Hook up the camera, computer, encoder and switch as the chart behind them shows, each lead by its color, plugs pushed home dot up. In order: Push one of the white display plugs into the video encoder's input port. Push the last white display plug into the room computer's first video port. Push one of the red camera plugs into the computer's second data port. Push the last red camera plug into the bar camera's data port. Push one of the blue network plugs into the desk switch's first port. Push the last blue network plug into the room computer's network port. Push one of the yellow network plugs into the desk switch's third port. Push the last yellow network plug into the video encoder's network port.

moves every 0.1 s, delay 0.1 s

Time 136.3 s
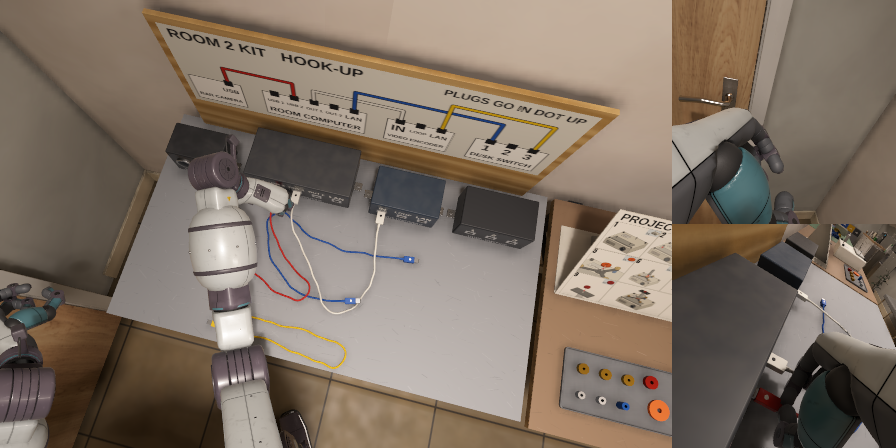C574 R454782345489599505595512472000t523548634i527566636m509556579e448747238 L350722281509570571599499488014t524466634i526418636m509445593e320744155

R499501494e492501494
R498500495
hold
hold
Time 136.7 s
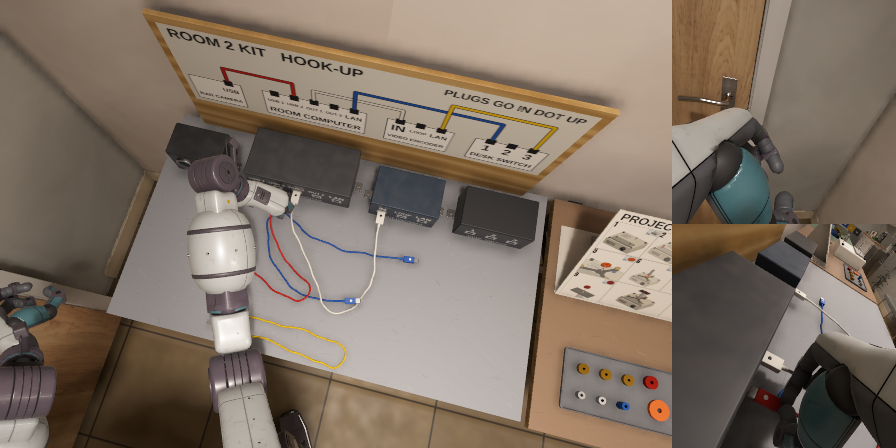C574 R453782343489599505595512472000t524548634i528566636m509556579e446748236 L350723281509570571599499488014t524466634i526418636m509445593e320744155

R500501500
hold
hold
R500500502500500501500
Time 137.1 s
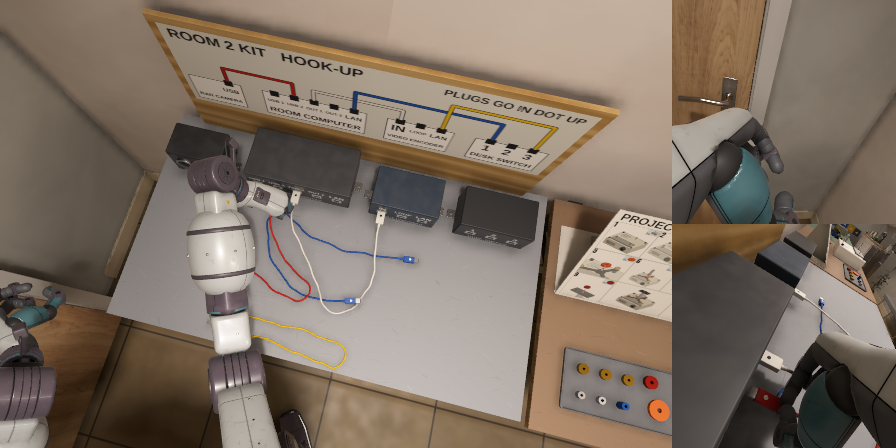C574 R453783343489599505595512472000t524548634i528566636m509556579e446748236 L350723281509570571599499488014t524466634i526418636m509445593e320744155

R501501503e506501503
R502501503500500501500
R502501503
R500499504
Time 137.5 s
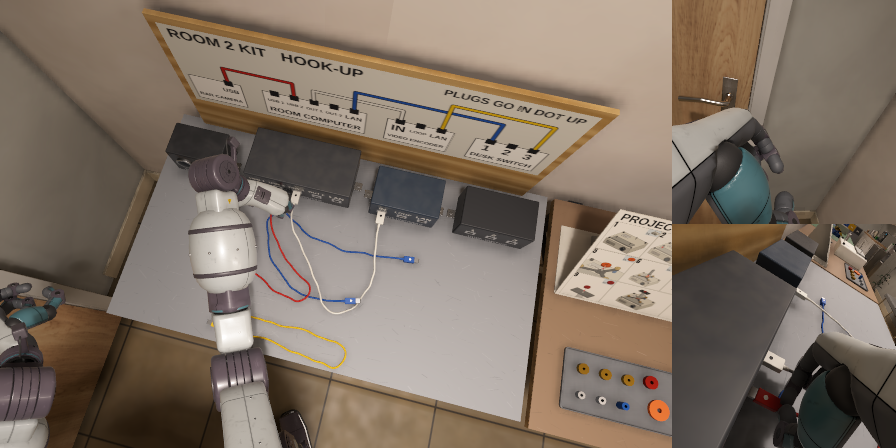C574 R454783344488599505595513472000t524548634i528566636m509556579e448748237 L350723281509570571599499488014t524466634i526418636m509445593e320745155

R500500504
R501501504e505500503
R501499505e507499504
R502499505
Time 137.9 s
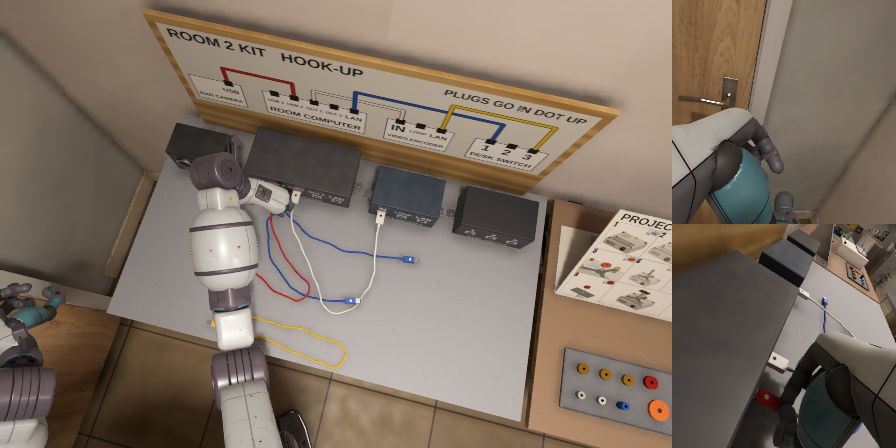C574 R454783345488599505595513472000t524548634i527566636m509556579e449747238 L350723281509570571599499488014t524466634i526418636m509445593e320745155

hold
hold
hold
R501499502
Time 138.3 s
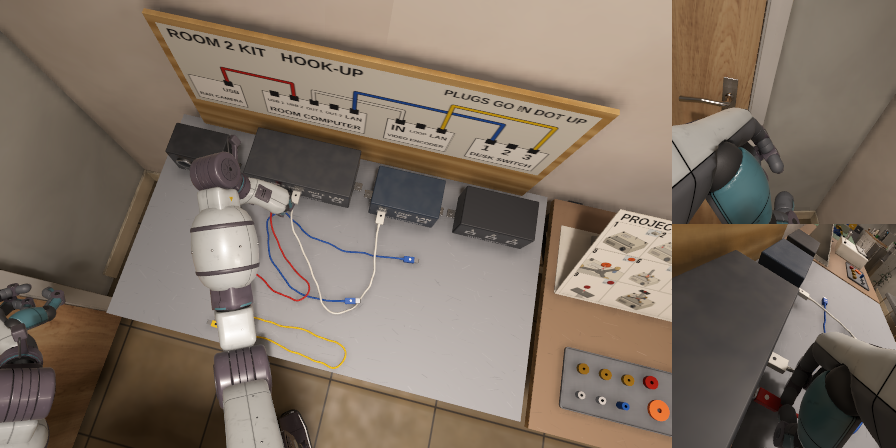C574 R454783345488599505595513472000t523548634i527566636m509556579e449747238 L350722281509570571599499488014t524466634i526418636m509445593e320744155

R501499499
R500500496e494502494
R499500494e492502493
R498500495
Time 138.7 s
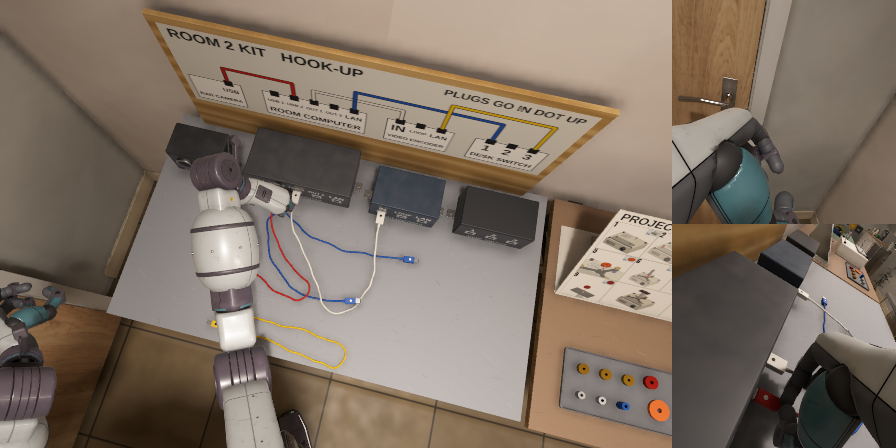C574 R454783345488599505595513472000t524548634i528566636m509556579e449748237 L350723281509570571599499488014t524466634i526418636m509445593e320744155

hold
hold
hold
R501499502
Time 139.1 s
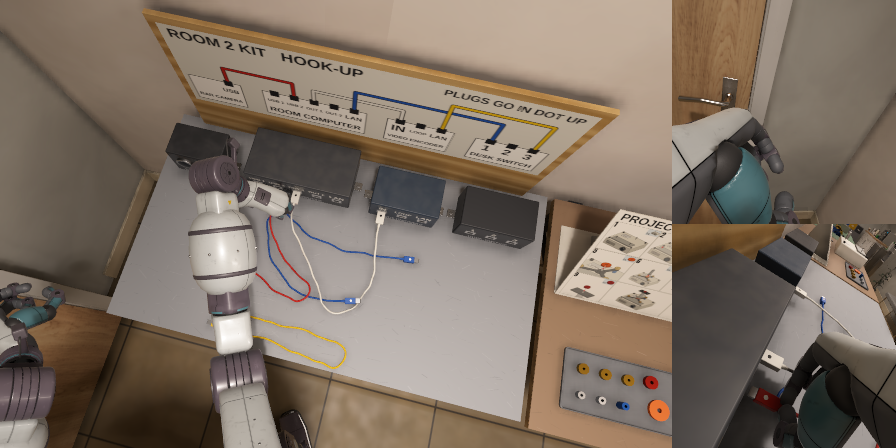C574 R453783343488599505595513472000t524548634i528566636m509556579e447748236 L350723281509570571599499488014t524466634i526418636m509445593e320745155

R500498504501499501500
R500499504
R501500502500500500500
R501500502e505499504
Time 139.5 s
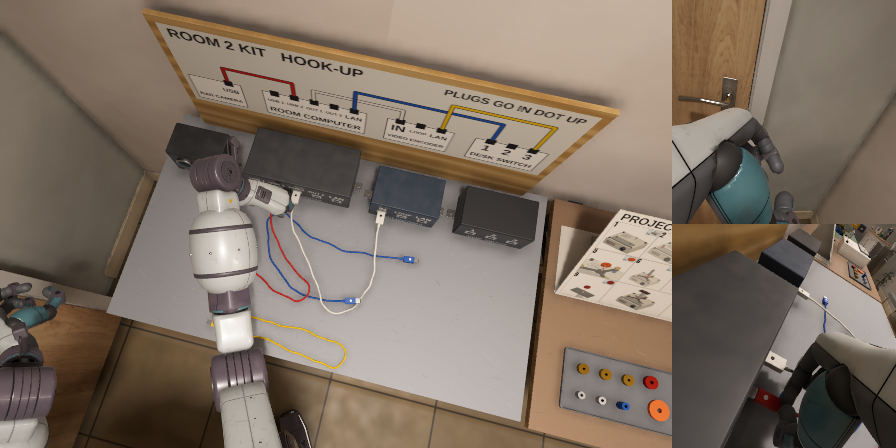C574 R453783344487599506595514473000t524548634i528566636m509556579e448748237 L350723281509570571599499488014t524466634i526418636m509445593e320745155

R501500504e506499504
R501500505e505499505
R501500506e504498505
hold
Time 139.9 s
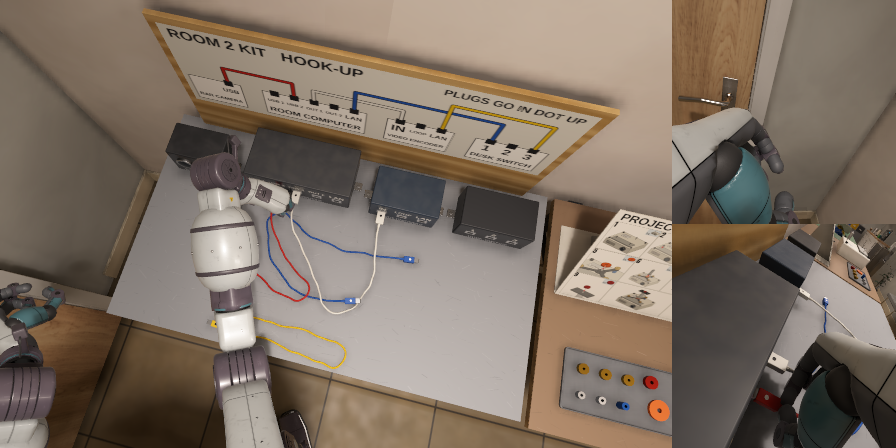C574 R454783345487599505595513472000t523548634i527566636m509556579e450748238 L350723281509570571599499488014t524466634i526418636m509445593e320745155

hold
hold
hold
R502499502
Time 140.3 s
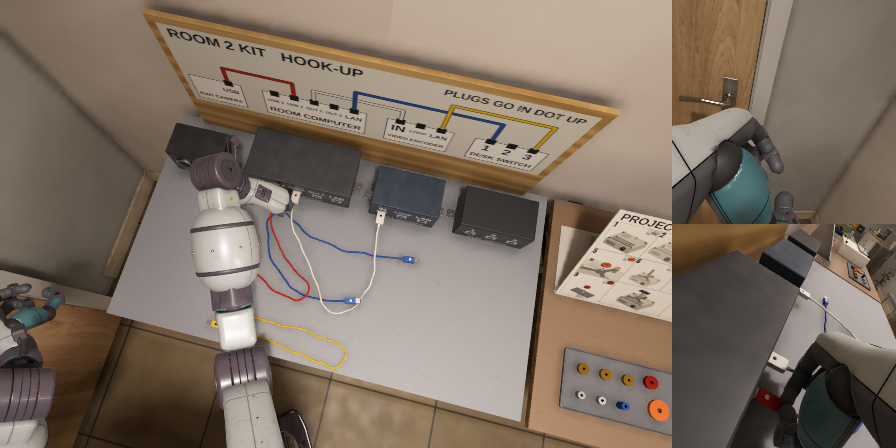C574 R453783345487599505595514472000t523548634i527566636m509556579e450747238 L350722281509570571599499488014t524466634i526418636m509445593e320744155

R501498499e496501497
R500499496e494501495
R498500494e494502494
Re496501496
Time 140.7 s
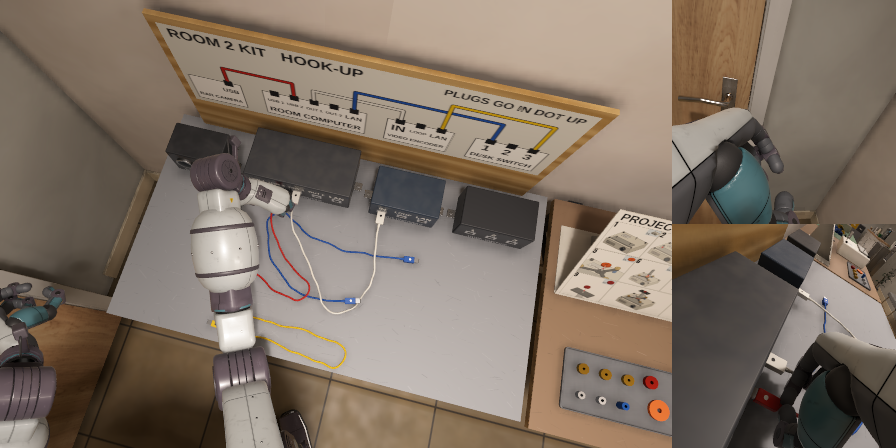C574 R454783344487599505595514472000t524548634i528566636m509556579e449748237 L350723281509570571599499488014t524466634i526418636m509445593e320744155

hold
hold
hold
R500500496506500499500e507508489
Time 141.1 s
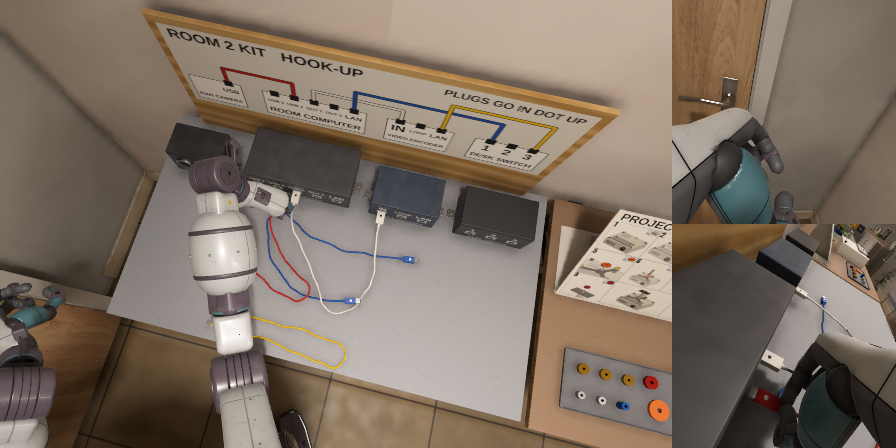C574 R453782343487599505595514473000t524548634i528566636m509556579e448748236 L350722281509570571599499488014t524466634i526418636m509445593e320744155

R498500493511500498500e516516478
R497500490514500497500e521520475
R497500491514500497500e522518477
R498501493511500498500e520513481
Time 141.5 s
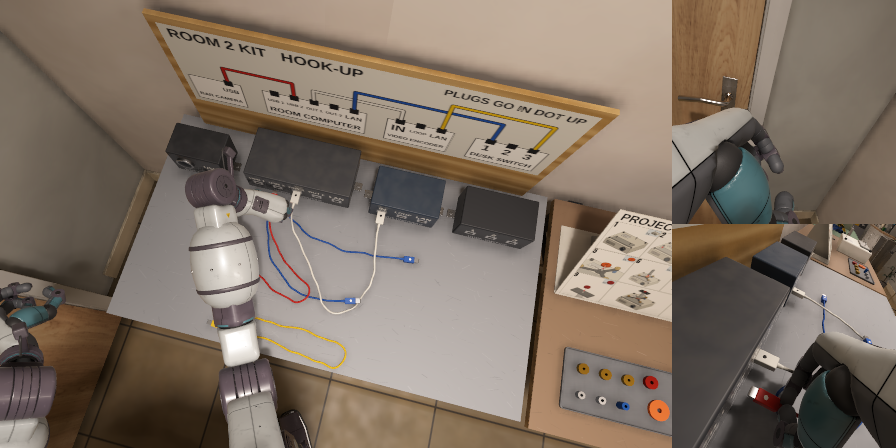C574 R453782342490598518596514474000t524548634i528566636m509556579e453753229 L350723281509570571599499488014t524466634i526418636m509445593e320744155

R498500496508500499500e515508488
R498500498504500499500
hold
hold
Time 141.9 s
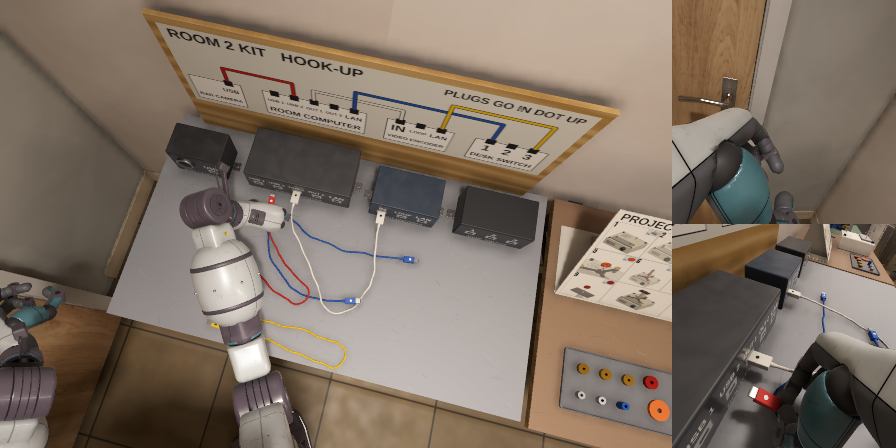C574 R453783340493595530596515476000t524548634i528566636m509556579e459758223 L350723281509570571599499488014t524466634i526418636m509445593e320744155

hold
R502501503493500501500e504495515
R503500507487501502500e495488526
R505498510484502502500e472480527
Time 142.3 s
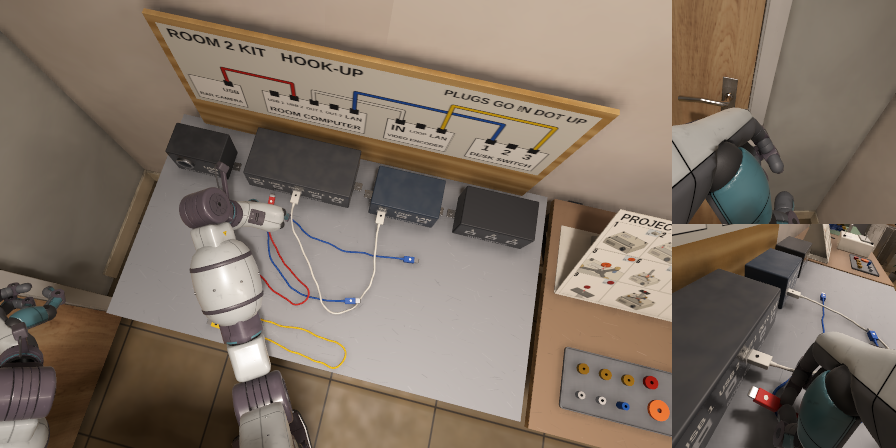C574 R453783340493597525596514475000t524548634i528566636m509556579e459755229 L350723281509570571599499488014t524466634i526418636m509445593e320745155

R503499509484502502500e455475523
R502499507484502502500e453471524
R502499506485502501500e460470525
R501500506490501500500e478480518
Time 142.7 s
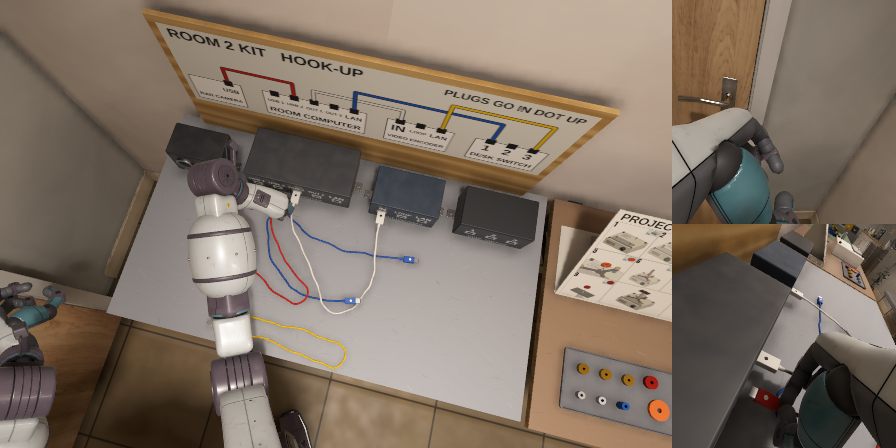C574 R454783343489599504595511470000t524548634i528566636m509556579e445747236 L350723281509570571599499488014t524466634i526418636m509445593e320744155

R501500505
R502501502
hold
hold
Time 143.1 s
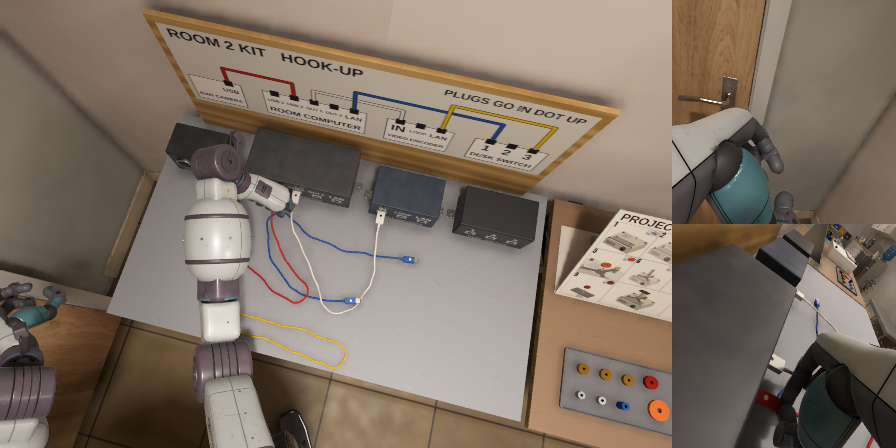C574 R454783344489599496595509469000t524548634i528566636m509556579e440742241 L350722281509570571599499488014t524466634i526418636m509445593e320745155

hold
R498499499501500501500
R496498498
hold
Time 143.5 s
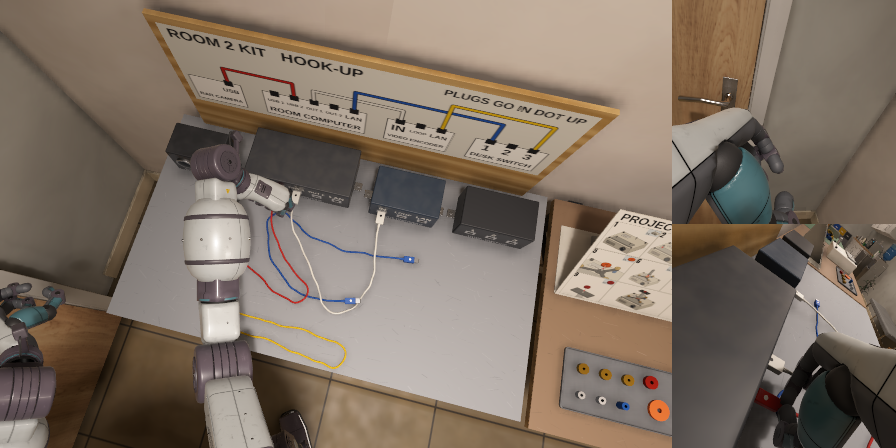C574 R453782344488599497594510469000t524548634i528566636m509556579e439742240 L350723281509570571599499488014t524466634i526418636m509445593e320745155

R499500500
hold
R500500501
hold
